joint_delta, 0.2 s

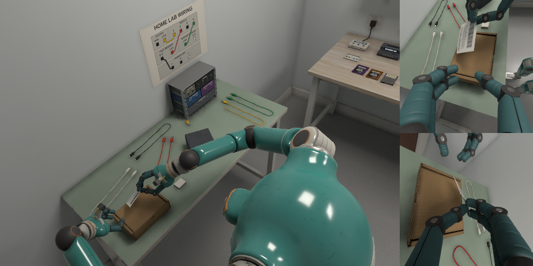R joints 58 34 -49 108 28 -58 71, 553 36 140, 65 53 -55, 71 -15 69, 0, tips 0 -4 144, 12 6 146, -12 9 145. L joints 50 38 -9 80 81 -88 24, 564 178 128, 15 -69 -71, -99 -6 -15, 30, tips 0 24 146, 12 -23 146, -12 -22 146. Torso joints 473. Base. Camera -73 433 1077, 44 -56 -70, -84 -54 -9

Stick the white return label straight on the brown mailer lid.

R440491523495477577522500t500519489i500485493m500487495 L515490491473505490506501t500500499i500500500m500500500 B500500500
